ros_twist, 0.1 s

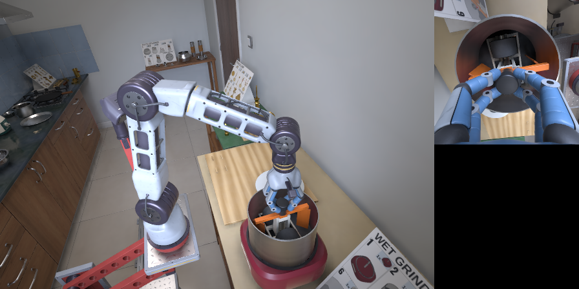R 677 -204 270, 1 -1 -100, -98 17 -1, 20, tips 19 -17 145, 18 19 145, -18 18 145, -18 -16 146. Base. Camera 419 -671 870, 14 81 -56, 96 -25 -12

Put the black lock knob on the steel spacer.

twist: {linear: {x: -0.001, y: -0.003, z: -0.001}, angular: {x: 0.02, y: -0.01, z: 0.48}}
gripper: {position: 0.025}
thumb: {thumb_x: 0.000, thumb_y: -0.040, thumb_z: 0.004}
index: {index_x: 0.000, index_y: 0.039, index_z: 0.002}
middle: {middle_x: 0.000, middle_y: 0.042, middle_z: 0.002}
ring: {ring_x: 0.000, ring_y: -0.047, ring_z: 0.005}
cmd_vel: {linear: {x: 0.000, y: 0.000}, angular: {z: 0.00}}
